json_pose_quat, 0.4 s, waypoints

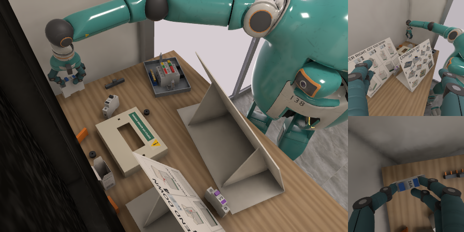R 315 -790 108, -14 -27 -95, -78 63 -7, 31, tips 0 -25 145, 12 31 147, -12 17 145. L 452 116 413, -9 -91 -40, -100 10 0, 126, tips 0 75 145, 12 -74 147, -12 -74 147. Base. Camera 797 -256 739, -60 -17 -78, -36 93 7
{"right": {"position": [0.315, -0.790, 0.108], "rotation": [0.119, 0.421, -0.894, 0.093], "gripper": 0.031, "thumb": [0.000, -0.025, 0.145], "index": [0.012, 0.031, 0.147], "middle": [-0.012, 0.017, 0.145]}, "left": {"position": [0.452, 0.116, 0.413], "rotation": [0.409, 0.561, -0.619, 0.368], "gripper": 0.126, "thumb": [0.000, 0.075, 0.145], "index": [0.012, -0.074, 0.147], "middle": [-0.012, -0.074, 0.147]}, "base": [0.000, 0.000, 0.000]}

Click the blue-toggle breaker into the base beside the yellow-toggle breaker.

{"right": {"position": [0.291, -0.771, 0.139], "rotation": [0.104, 0.519, -0.845, 0.070], "gripper": 0.018, "thumb": [0.000, -0.019, 0.144], "index": [0.012, 0.020, 0.145], "middle": [-0.012, 0.020, 0.145]}, "left": {"position": [0.452, 0.117, 0.412], "rotation": [0.408, 0.563, -0.618, 0.367]}}
